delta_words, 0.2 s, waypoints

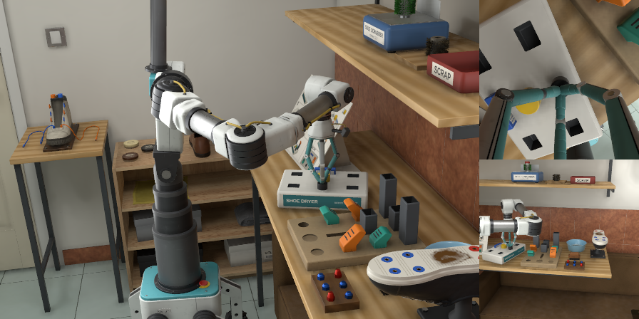R 215 794 1738, 1 100 1, -91 1 -41, 0, tips 0 -3 198, 5 3 198, -4 4 198. Base. Camera 888, -2 38 92, 100 5 0

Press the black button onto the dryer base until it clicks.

R down 1 near 2 tipleft 1t500497502i501500502m498499502 B500500500
